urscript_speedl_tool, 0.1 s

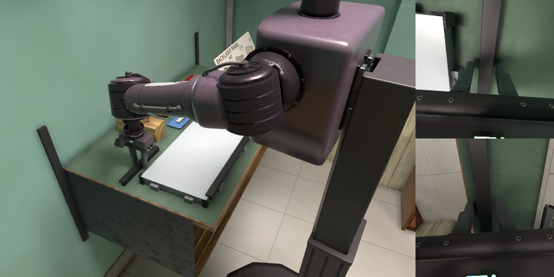R 347 729 1337, 0 100 0, -90 0 44, 35. L -254 728 852, 0 100 0, -90 0 44, 35. Base. Camera 755, -1 59 81, 100 1 0

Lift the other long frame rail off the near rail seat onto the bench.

speedl(in_tool([0.011, 0.005, -0.110, 0.00, 0.00, 0.00]), a=5) # right
rq_move(174) # right
speedl(in_tool([0.001, 0.002, -0.080, 0.00, 0.00, 0.00]), a=5) # left
rq_move(174) # left
set_base([0.000, 0.000, 0.00])
